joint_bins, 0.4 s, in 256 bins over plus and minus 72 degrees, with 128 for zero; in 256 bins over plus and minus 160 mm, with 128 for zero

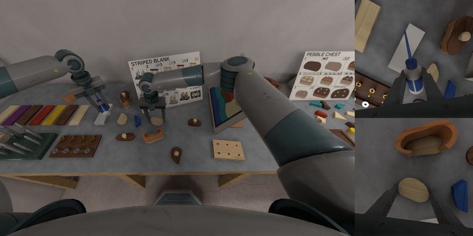R joints 88 -1 -103 84 -91 77 -95, 561 126 14, 0 0 -100, -1 100 0, 78. L joints 89 62 -92 103 -91 88 78, 580 412 98, 0 0 -100, 61 -79 0, 37. Torso joints 741. Base. Head 0 52. Camera 132 3 579, 62 0 -79, 0 -100 0

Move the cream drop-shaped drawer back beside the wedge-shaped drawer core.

128 128 128 128 128 128 128 185 128 128 128 128 128 128 128 53 128 128 128 128 128 128
